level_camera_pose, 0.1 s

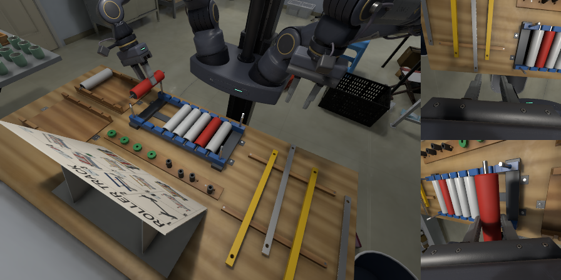R -194 425 605, 39 90 -21, -79 44 43, 37. L 251 312 401, 0 100 0, -88 0 48, 36. Camera 1372, 5 77 63, 100 -7 0
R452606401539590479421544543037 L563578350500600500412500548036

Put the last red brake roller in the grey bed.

R461613395547584474426554540027
